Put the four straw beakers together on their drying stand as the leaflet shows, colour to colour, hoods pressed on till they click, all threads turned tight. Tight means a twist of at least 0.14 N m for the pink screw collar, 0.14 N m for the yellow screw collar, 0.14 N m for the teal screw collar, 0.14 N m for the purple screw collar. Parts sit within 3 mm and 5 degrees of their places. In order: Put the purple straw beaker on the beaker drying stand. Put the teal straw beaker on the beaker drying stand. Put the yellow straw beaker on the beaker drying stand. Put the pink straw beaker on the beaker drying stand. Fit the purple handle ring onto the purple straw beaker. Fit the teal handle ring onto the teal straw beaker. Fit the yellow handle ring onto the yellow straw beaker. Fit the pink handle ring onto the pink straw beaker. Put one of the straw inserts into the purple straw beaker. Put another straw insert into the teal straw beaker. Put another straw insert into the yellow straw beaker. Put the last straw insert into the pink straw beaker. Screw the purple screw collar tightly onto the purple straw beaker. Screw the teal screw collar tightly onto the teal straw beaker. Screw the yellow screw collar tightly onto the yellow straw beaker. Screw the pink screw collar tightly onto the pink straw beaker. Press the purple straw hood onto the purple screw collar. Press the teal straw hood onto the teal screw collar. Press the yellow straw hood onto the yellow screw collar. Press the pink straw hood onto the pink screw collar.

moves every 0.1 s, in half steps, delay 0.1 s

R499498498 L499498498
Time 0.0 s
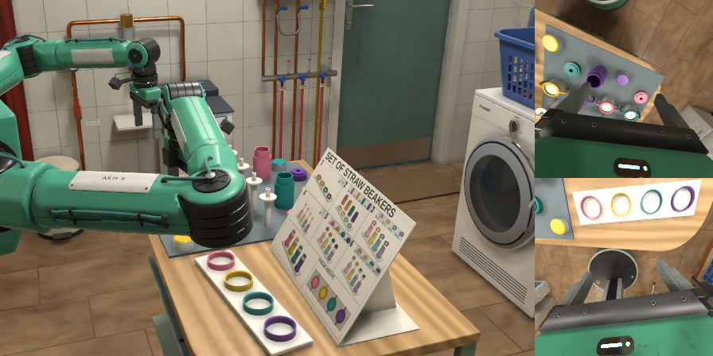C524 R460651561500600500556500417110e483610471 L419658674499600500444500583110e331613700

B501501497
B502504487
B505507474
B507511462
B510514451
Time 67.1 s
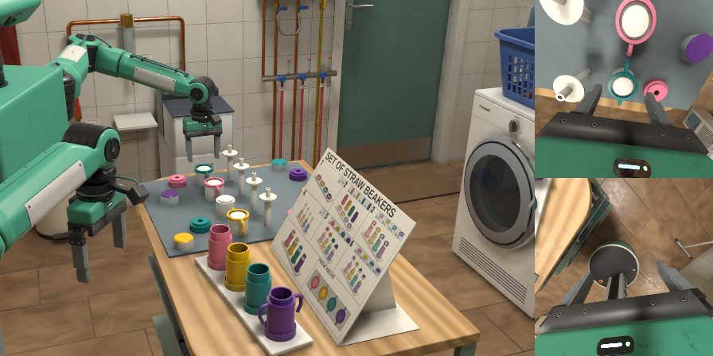C524 R431651498500600500471500404110e393611414 L452696717500600500407500463074e363617732

L499536503
L497526499
hold
L497502499
hold
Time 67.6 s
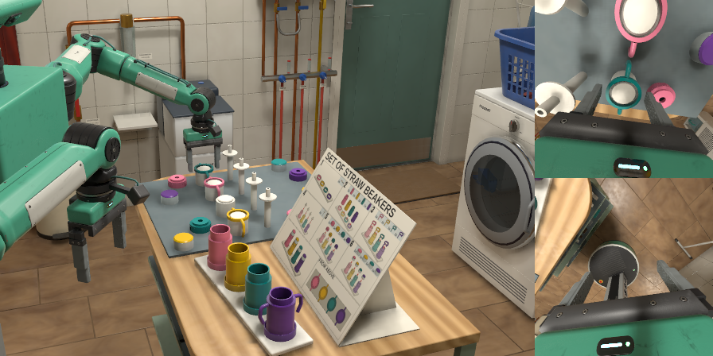C524 R431651498500600500471500404110e393611414 L452703717500600500407500463074e365617732

hold
L499498498500500500460
L499498498500500500460
L497498499500500500460
L497498499500500500490
L497494499500500500490
L499480498500500500490
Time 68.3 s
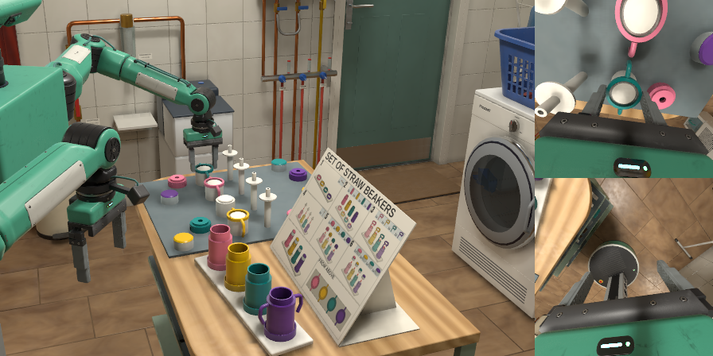C524 R431651498500600500471500404110e393611414 L452703717500600500407500463059e365617732

L499464498
L497444499
L497432499
L497426499e482506500
L497424499
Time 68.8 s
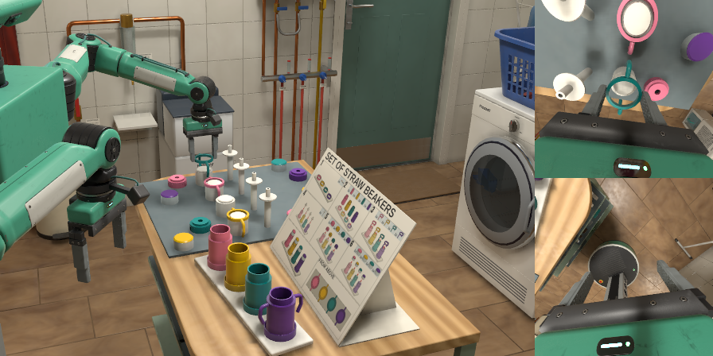C524 R431651498500600500471500404110e393611414 L452691717500600500407500463059e362617732

L500422496
L504422491500502500500
L518418474500506500500
L533420455500508500500
L548430438502512499500
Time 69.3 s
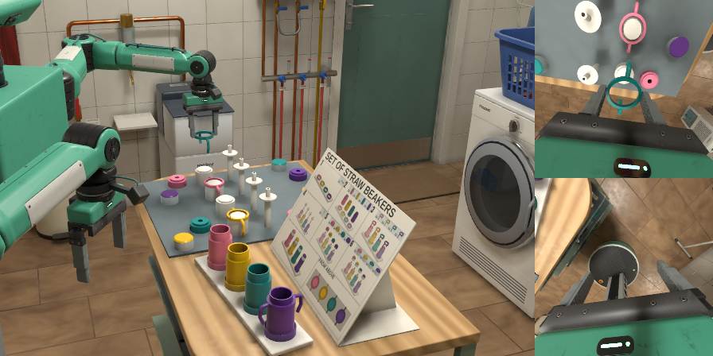C524 R431651498501600500471500404110e393611414 L455671714500600499406500465059e365617732

L558442426500514500500
L562452417500516500500
L563460414500518500500
L560466413500518500500
L561470411500520500500
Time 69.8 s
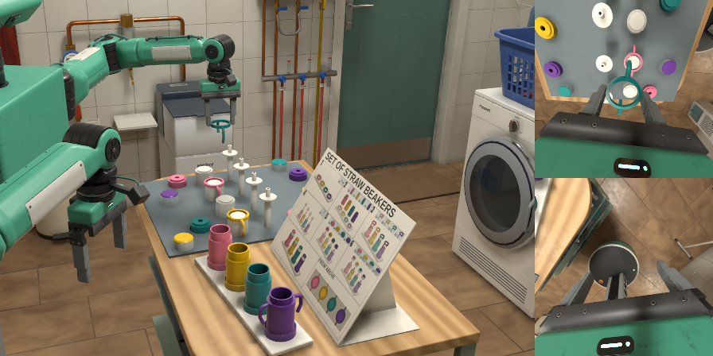C524 R431651498500600500471500404110e393611414 L471658694500600500402500479059e389618730

L561474411500522500500e603494472
L562476408500524500500e602490466
L559480407499526498500e597486462
L558482405499528498500e597492457
L557480406499528498500
